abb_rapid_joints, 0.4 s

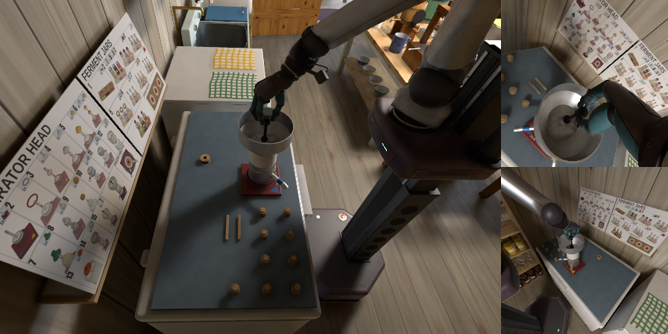R joints -38 26 -58 124 -90 -40 78, 489 -7 317, 3 4 -100, 95 30 4, 19, tips 15 27 124, 24 61 126, 7 61 126, -10 43 56, -22 42 51. Torso joints 882. Base. Camera 562 585 801, -4 -64 -77, -100 1 4
MoveAbsJ [-38.3,26.2,-57.9,123.6,-89.9,-39.5,78.5], vmax, fine, tool0;
g_MoveTo 19.4;
Set_thumb [14.8,26.7,124.4];
Set_index [24.1,60.7,126.4];
Set_middle [6.6,61.4,125.8];
Set_ring [-9.9,43.3,55.7];
Set_little [-21.8,41.6,50.8];
Set_torso [882.1];
Set_base [0.0,0.0,0.0];

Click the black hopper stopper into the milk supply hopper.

MoveAbsJ [-40.4,23.6,-59.9,122.9,-94.9,-38.8,82.8], vmax, fine, tool0;
g_MoveTo 51.8;
Set_thumb [14.7,13.8,124.3];
Set_index [23.6,79.9,125.4];
Set_middle [6.6,80.6,125.6];
Set_ring [-9.9,40.6,60.4];
Set_little [-20.9,39.4,56.0];
Set_base [-0.1,0.2,0.0];
